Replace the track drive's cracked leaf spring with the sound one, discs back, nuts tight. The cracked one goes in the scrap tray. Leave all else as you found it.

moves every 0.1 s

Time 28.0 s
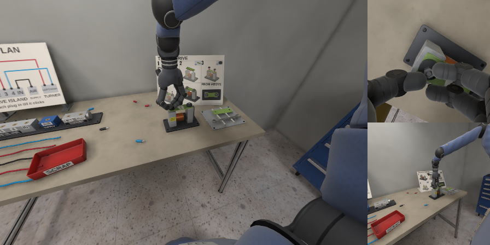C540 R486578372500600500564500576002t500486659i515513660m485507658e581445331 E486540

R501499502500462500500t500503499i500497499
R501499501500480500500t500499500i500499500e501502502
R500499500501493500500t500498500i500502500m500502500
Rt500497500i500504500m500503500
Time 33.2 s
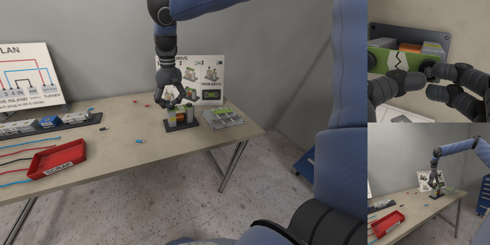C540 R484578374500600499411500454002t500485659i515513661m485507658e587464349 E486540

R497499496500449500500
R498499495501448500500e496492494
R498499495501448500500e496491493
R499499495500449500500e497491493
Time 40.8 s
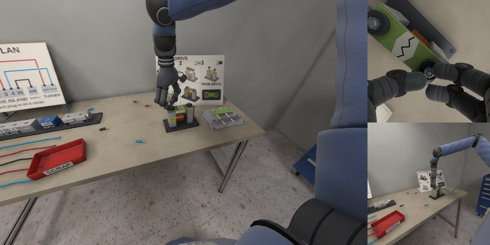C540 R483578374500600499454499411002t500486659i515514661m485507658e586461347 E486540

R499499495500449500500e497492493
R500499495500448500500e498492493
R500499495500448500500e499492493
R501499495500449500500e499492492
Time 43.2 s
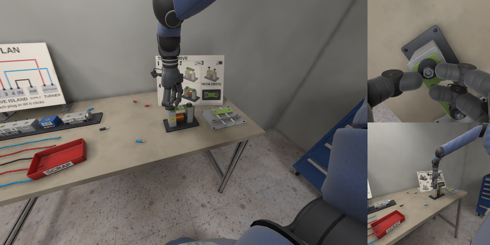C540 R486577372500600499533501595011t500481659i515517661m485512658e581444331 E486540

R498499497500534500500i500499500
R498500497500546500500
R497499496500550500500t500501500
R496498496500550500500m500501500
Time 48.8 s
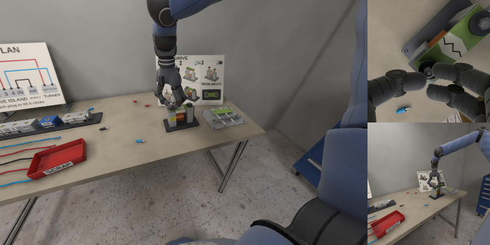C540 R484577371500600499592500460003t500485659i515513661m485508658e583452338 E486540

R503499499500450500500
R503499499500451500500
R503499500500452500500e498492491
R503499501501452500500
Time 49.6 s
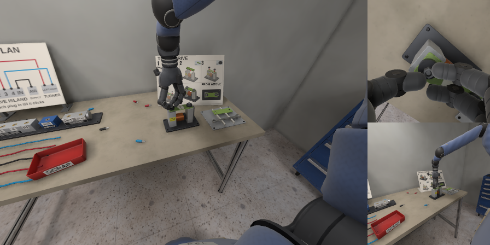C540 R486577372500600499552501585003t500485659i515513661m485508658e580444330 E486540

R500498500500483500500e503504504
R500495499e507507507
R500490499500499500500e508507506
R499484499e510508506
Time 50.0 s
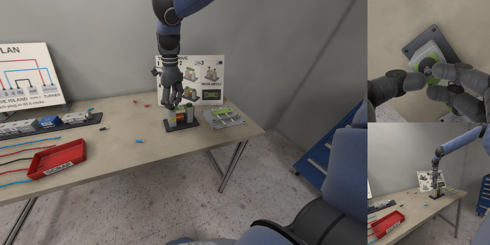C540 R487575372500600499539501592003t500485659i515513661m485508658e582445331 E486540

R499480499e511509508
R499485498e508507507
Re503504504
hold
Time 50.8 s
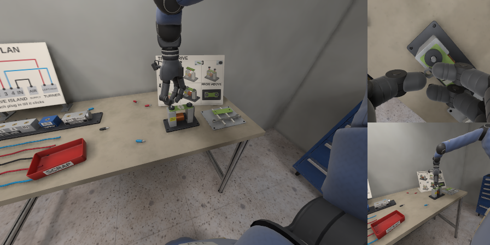C540 R488570368500600500553500585003t500485659i515513661m485508658e590451335 E486540

R511500468500540500500
R509499469500544499500
R509500470499544499500e517513506
R508502473499543500500
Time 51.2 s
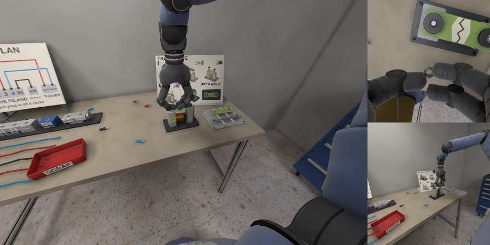C540 R493570355500600500592500540003t500485659i515513661m485508658e598457338 E486540

R508506477499543500500
R507509478499543500500
R505514481499543500500e507510507
R504519485499544500500e504511508
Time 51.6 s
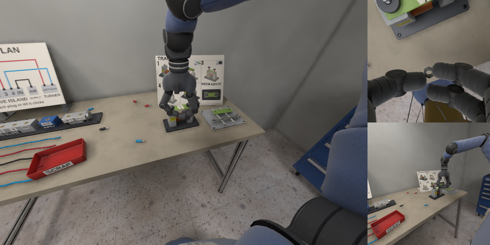C540 R496574347500600500598500478003t500485659i515513661m485508658e602461340 E486540

R503524490499544500500e501514512
R501528494500545500500e499518517
R500531498500546500500e496519519
R500537498500546500500t500504498e494522522
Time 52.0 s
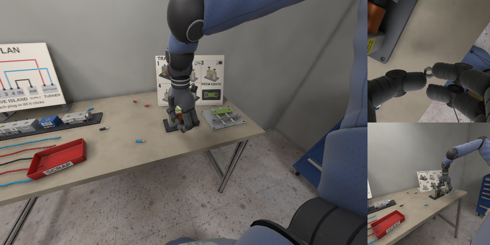C540 R497586344500600500564500423003t500485659i515513661m485508658e601467346 E486540

R500539499500539500500e494523522
R499538499500523500500e494523521
R499532499500509500500e495520517
R500524498e497516513
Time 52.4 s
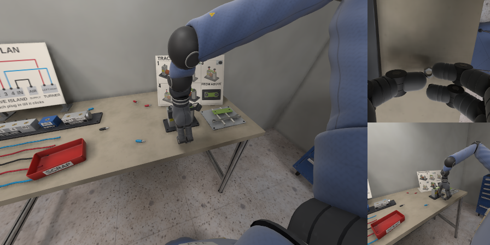C540 R497602344501600499531499405003t500485659i515513661m485508658e597475355 E486540

R500514498t500502499i500496498e500511508
R499505499t500501500i500499500e502506504
Rt500499500i500501500m500501500e503503501
Rt500497500i500503500m500503500
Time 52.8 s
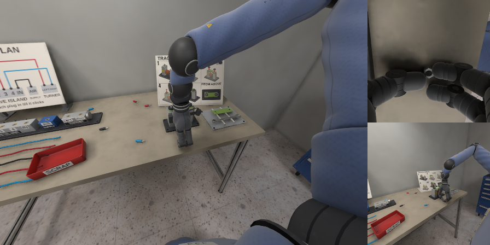C540 R497606344500600499531499405003t500485659i515513661m485508658e596477357 E486540

Rt500495500i500505500m500505500
Rt500495500i500505500m500508501
Rm500507501
Ri500501499m500505501
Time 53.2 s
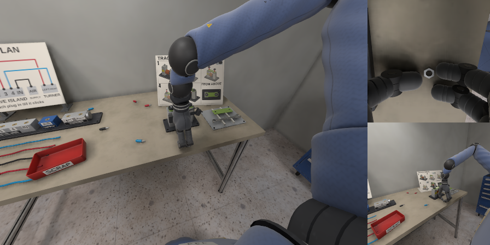C540 R497606344500600499531499405015t500480659i515518661m485515659e596477357 E486540

Rm500503501
hold
Rt500501500
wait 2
R499487498
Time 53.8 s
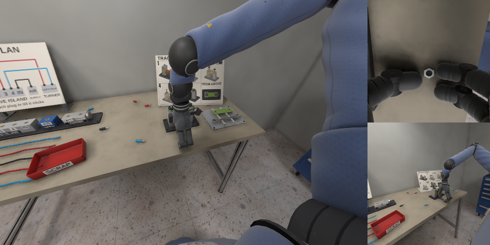C540 R497606344500600499531499405015t500480659i515518660m485518660e596477357 E486540

R499473498500503500500t500498500i500502500m500502500
R499458499500518500500e515481481
R500451499500535500500m500502500e515478477
R499450499500545500500e514480478
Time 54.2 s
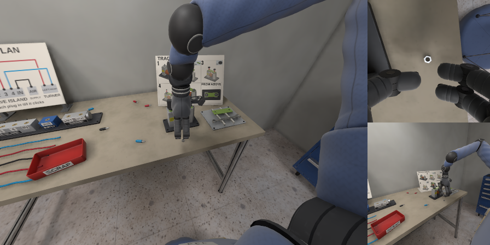C540 R497588344500600500498500400019t500478659i515520660m485520660e600470349 E486540

R500455500500549500500e512485481
R500459504500551499500e510489485
R502464509499551499500e509492487
R504472517499551500500e509497492
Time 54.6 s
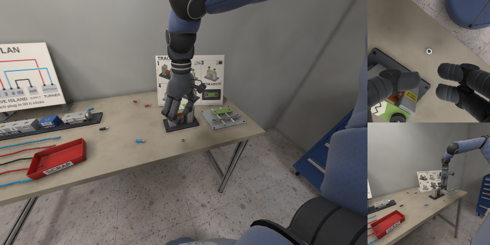C540 R498572347500600500431499428019t500478659i515520660m485521660e605464342 E486540

R507479525500551500500e509501496
R508488530500549499500e506503499
R508495532500548499500e503495493
R509498534500549499500e500488489
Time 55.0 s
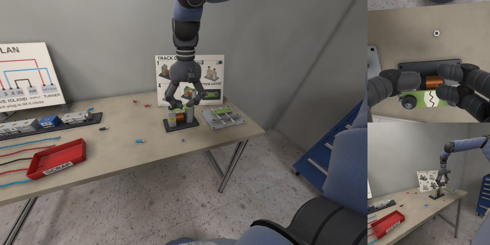C540 R501568360500600499400500492019t500478659i515520660m485521660e607463340 E486540

R509498536501550500500e500489490
R510499540501549500500e501500499
R512501542501546500500e502509507
R510506534501535499500e502512510
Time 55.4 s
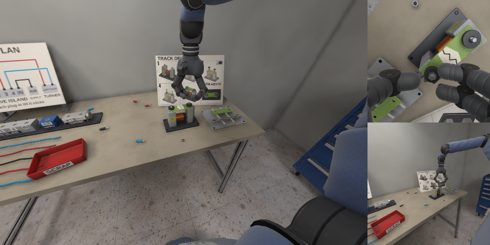C540 R506569377500600498418501557019t500478659i515520660m485521660e607462339 E486540

R506509522501523499500e501511510
R502507509502511500500
hold
R499499498501500500500
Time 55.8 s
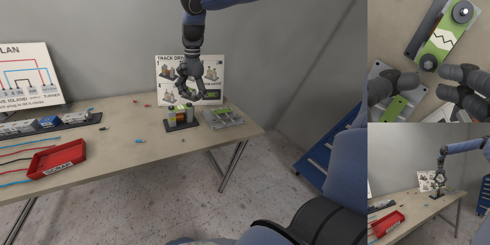C540 R507571381500600499427500568019t500478659i515520660m485521660e607465341 E486540

hold
R499500499t500502500i500498500m500498500
R499507499t500503499
R499514498500499500500t500501500
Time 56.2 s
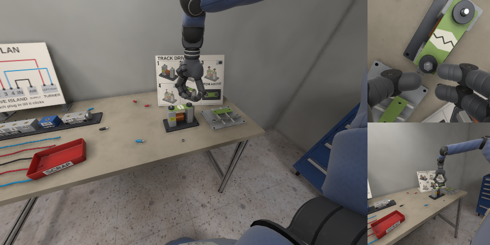C540 R507573381500600499427500568016t500480659i515519660m485519660e607465342 E486540

R499516498
R499512498
R499506498
hold
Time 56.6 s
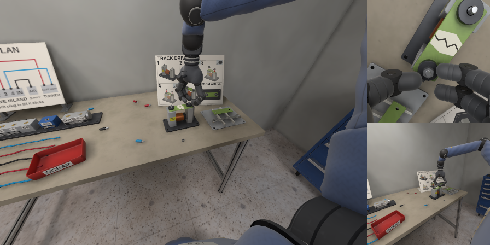C540 R507578381500600499427500568016t500480659i515518660m485519660e607468344 E486540

hold
Rt500503500i500497500m500497500
Rt500504500i500495500m500495500
Rt500504500i500495500m500495500
Rt500504500i500495500m500495500
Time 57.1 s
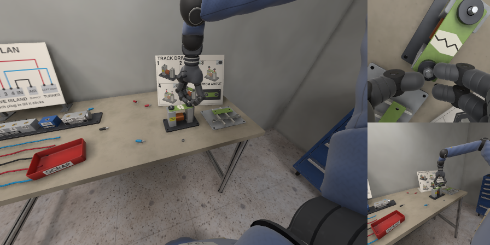C540 R507578381500600499427500568008t500484659i515514660m485515660e607468344 E486540

Rt500504500i500495500m500495500
Rt500499500i500495500m500495500
Ri500500499m500495500
Rt500502498i500498498m500500499
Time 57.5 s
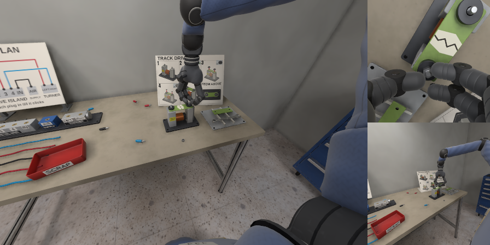C540 R507578381500600499427500568004t500484659i515512661m485509660e607468344 E486540

Rt500505497i500497497m500500498
Rt500506497i500495498m500499498
Ri500494497
Rt500506497
R499499499m500499500
Rm500499500
Ri500493497
R499499499500498499500
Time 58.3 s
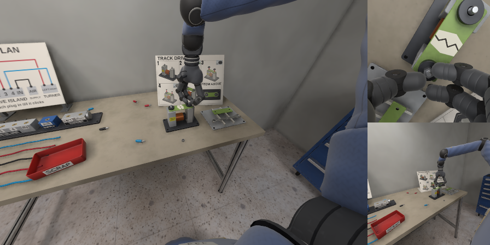C540 R507578381500600499427500568002t500485659i515513661m485507658e607468344 E486540

R498499500500482499500e497496499
R497499500500463500500
R496499500501452500500e496493496
R496499500501450500500e495492495
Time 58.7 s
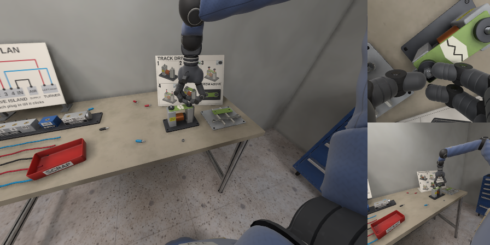C540 R506578381500600499405500530002t500485659i515513661m485507658e605466343 E486540

R496499499500450500500e495492496
R496499499500451500500e495494497
R496499498500451500500e495493496
R497499497500450500500e495494496
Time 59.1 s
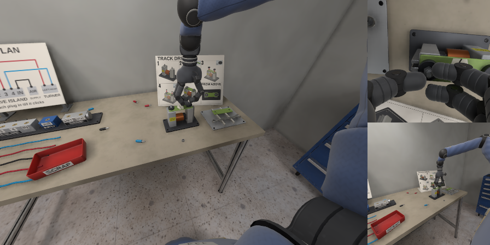C540 R505578381500600499409500459002t500485659i515513661m485507658e603462341 E486540

R497499497500449500500
R497499496501449500500e496493495
R498499496501449500500e495491493
R498499496500448500500e496491493
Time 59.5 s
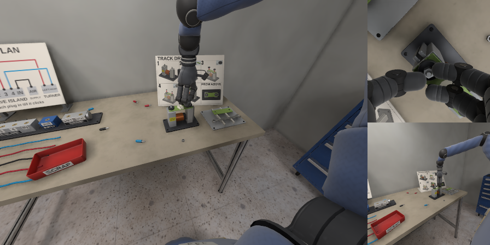C540 R504578380500600500461500408002t500485659i515513661m485507658e601458338 E486540

R499499496500448500500e497493494
R500499496500449500500e498493494
R500499496500450500500e498493493
R501499496500450500500e498493493
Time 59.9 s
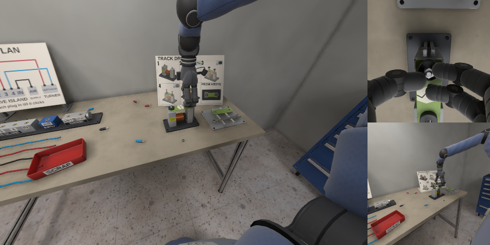C540 R504578379500600499534499406002t500485659i515513661m485507658e599454335 E486540

R501499496501451500500e498494493
R502499497501451500500e498493493
R502499497500451500500
R503499498500450500500e498494493
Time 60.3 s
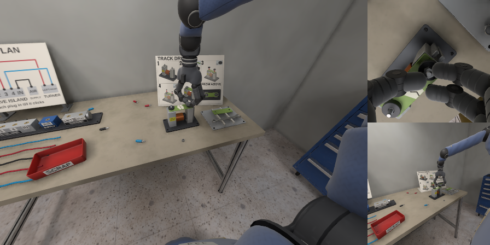C540 R505578378500600499587500451002t500486659i515513661m485507658e598451331 E486540

R503499498500450500500
R503499499500451500500e497493493
R503499500500451500500
R503499500500451500500e495492493
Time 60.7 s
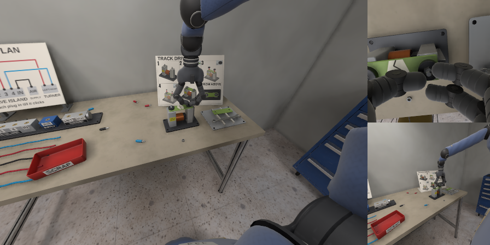C540 R506578378500600499598500521002t500485659i515513661m485507658e597447328 E486540

R502499501500451500500
R502499501500451500500
R502499502501451500500e494493493
R501500501501462500500t500503499i500497499
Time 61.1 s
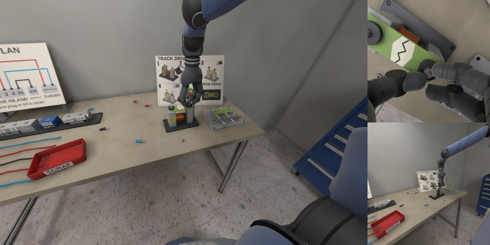C540 R507578378500600499559501580002t500485659i515513661m485507658e594444324 E486540

R500499500500479500500t500501500i500501500e501503502
Rt500498500i500502500m500502500
R500500500500499500500t500496500i500503500m500503500
Rt500496500i500504500m500505500
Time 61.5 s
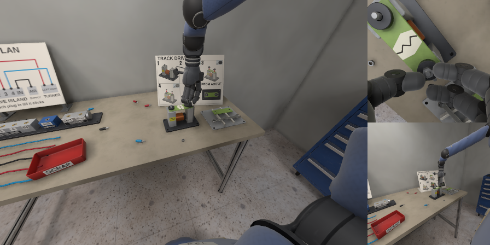C540 R508578379500600499543501590006t500483659i515515661m485508658e594444324 E486540

Rt500497500
Rt500499500m500505501
R498498498500512500500i500500499m500504501e513517516
R498498497500530500500t500501499m500504501e529541536
